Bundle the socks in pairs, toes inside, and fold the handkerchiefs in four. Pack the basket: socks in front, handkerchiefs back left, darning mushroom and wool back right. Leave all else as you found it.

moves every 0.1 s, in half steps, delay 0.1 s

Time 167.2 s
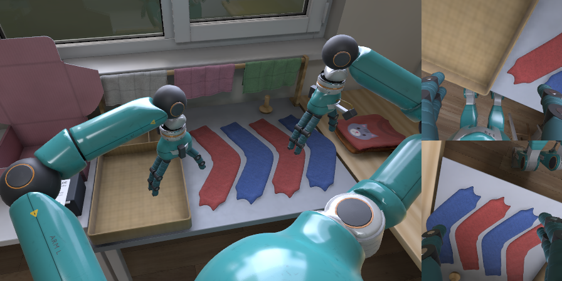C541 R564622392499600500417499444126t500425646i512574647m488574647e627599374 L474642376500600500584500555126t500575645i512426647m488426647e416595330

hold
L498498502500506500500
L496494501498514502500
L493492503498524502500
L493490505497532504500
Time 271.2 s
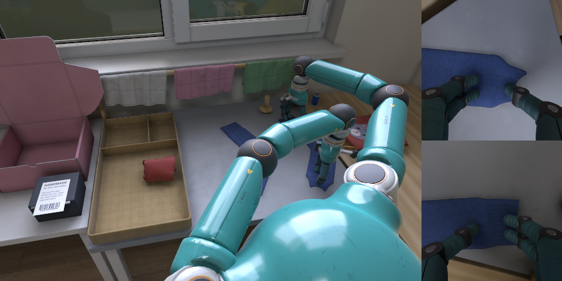C541 R576672479500600500445500583034t500474646i512525646m488525646e625614423 L584673404500600500465500406034t500526645i512475646m488475646e521614364

Rm500501501 Lm500499501
Ri500501501
hold
Ri500502501
Li500499501
Rm500502501
Rt500501500i500501501m500501500
R500506498t500506498i500496499m500496499 L502506500t500493498i500504499m500504499
R503508496t500512496i500491498m500491497 L502506502t500486495i500510497m500510497
Rt500521492i500484495m500483495 L502506502t500476490i500518494m500518494
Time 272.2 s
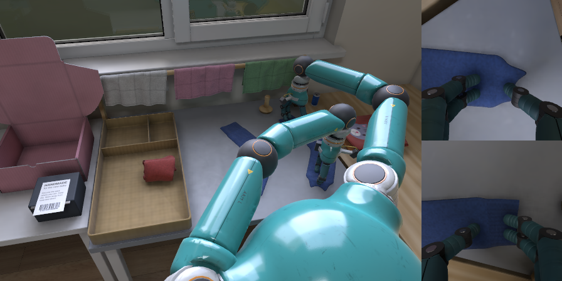C541 R576673479500600500445500583030t500476645i512523646m488523646e625614422 L584673405500600500465500406029t500523645i512477646m488477646e521614364

R503504496t500527488i500478493m500478492 L502506502t500473487i500523492m500523492
R503504496t500523489i500481493m500480493 L502504502t500479490i500519493m500519493
R503502496t500513495i500487496m500487496 L501502504t500489497i500512497m500512497
R503504496t500506499i500492498m500492498 L501502504t500494499i500508498m500508498
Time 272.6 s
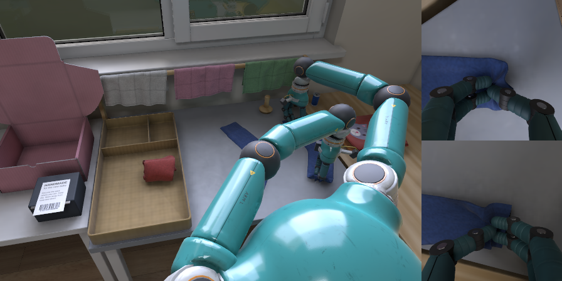C541 R576673478500600500445500583000t500497637i512507641m488507642e626614422 L585674405499600499465499406000t500503637i512492641m488493642e523615364

Rt500504500i500494499m500494499 L502504502t500495500i500507499m500507499
R502504498t500503500i500495499 L501506504t500496500
R503506496t500504499i500494498m500493498 Lt500495499
L501508504
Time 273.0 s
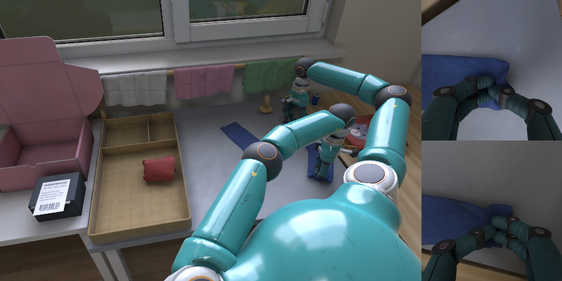C541 R577673478500600500445500583000t500497639i512507643m488507643e626614422 L585674406500600499465499406000t500504640i512494643m488494643e524615363

R503508496t500507497i500491497m500491497 L501506504t500491496i500507498m500508497
R503508496t500513494i500487495m500486494 L503506507t500489495i500508497m500509497
R505508497t500516491i500484493m500484492 Lt500486493i500510496m500512495
R505508497t500518489i500482491m500482491 L503506505t500481489i500514493m500516492
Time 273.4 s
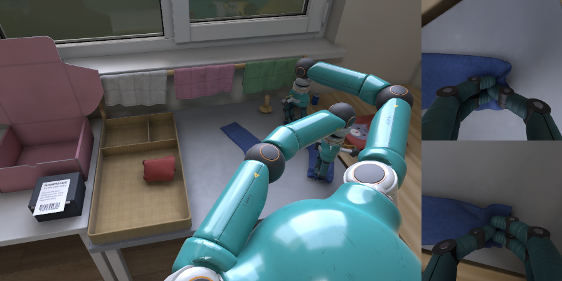C541 R577673477500600501445500583000t500497640i512507644m488506644e627614421 L585674407499600499465499406000t500502640i512497642m488498642e525616362

R505508495t500519488i500482491m500481490 L501504504t500482489i500515493m500514493
Ri500482491 Lt500482488i500515492
Lt500482488i500516492m500514493
Rm500480490 L500506502t500481488
Lm500514492
Lm500515492
R502508500t500519488 Lt500481487i500517491
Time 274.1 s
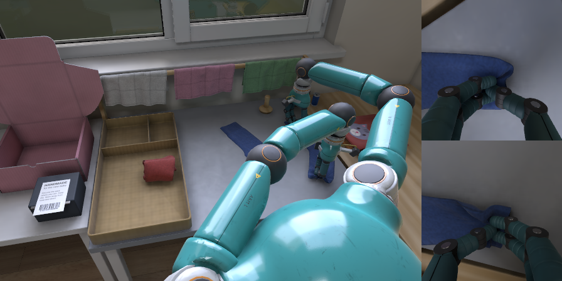C541 R577673477500600501445500583000t500498640i512505644m488506644e628614421 L585674407500600499465499406000t500500640i512498643m488500642e526616362

R502504500e498502502 L500504502e503476494
R502490498 L500490502e512458488
R500472498 L499470504t500480487e514464486
R496450497i500482491 L499450504m500515491e510472488
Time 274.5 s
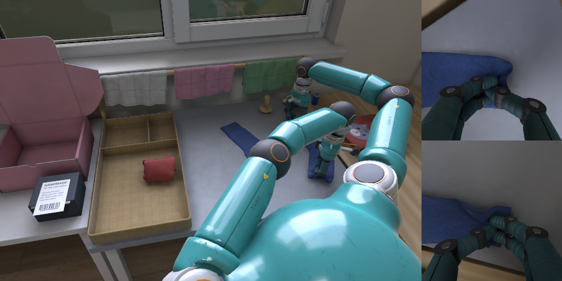C541 R578672476500600500445500583000t500498640i512505644m488506644e628614421 L585672407499600499465499406000t500498639i512501642m488501642e528612361

R492440497t500520487i500482490 L495440503i500515492e508472489
R483444495 L486442500
R479460494i500482490m500480489 L482458497m500515491
R486482498 L488480500t500482487
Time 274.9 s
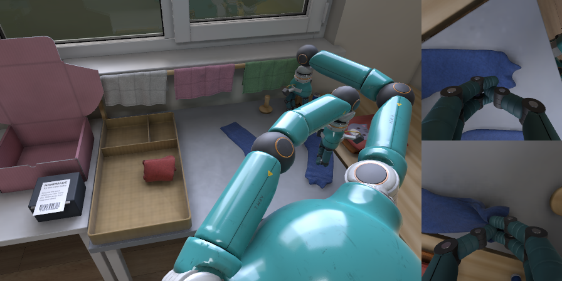C541 R575660475500600500445500583000t500498640i512505644m488506644e627611421 L583660408499600499465499406000t500498640i512501643m488501642e528605359

Li500516491m500516491
hold
R500500500 L500500500t500485490i500513493m500513493
Lt500490494i500508496m500508496
Lt500496498i500503499m500503499
Lt500501500i500499501m500499501
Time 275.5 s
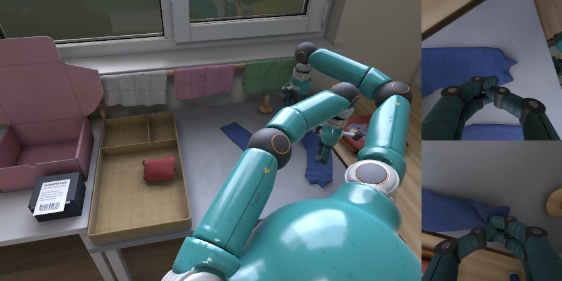C541 R574659475500600500445500583000t500498640i512505644m488506644e625611422 L582659408499600499465499406000t500499641i512500644m488500643e526603359

Lt500505502i500496502m500496502
L500502500t500511503i500490503m500490503
L500506500t500524504i500478504m500478504
L500510500t500532504i500474503m500473503
L500512500t500528502i500474501m500473501
L500512500500498500500m500484500
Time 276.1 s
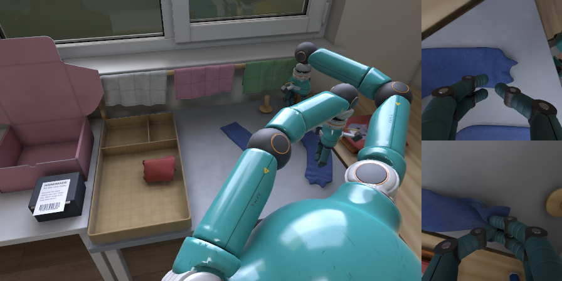C541 R574659475500600500445500583000t500498640i512505644m488506644e625611422 L583660408499600499465499406019t500519645i512483648m488483647e526603360

L502512500t500506500
L502512500i500497500
L502512500
L500512500
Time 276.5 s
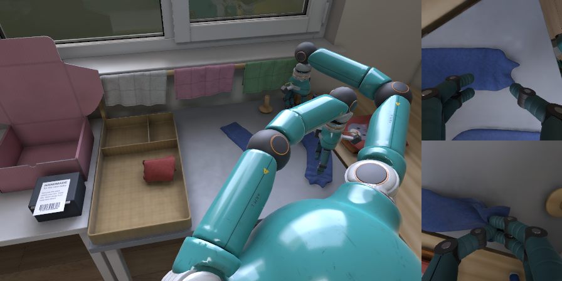C541 R574659475500600500445500583000t500498640i512505644m488506644e625611422 L583663408499600499466499406050t500534645i512467647m488467647e526604360

L500512500m500500499
L500510500500498498500t500499500i500501499m500501499
L502510500
L500512500t500499501
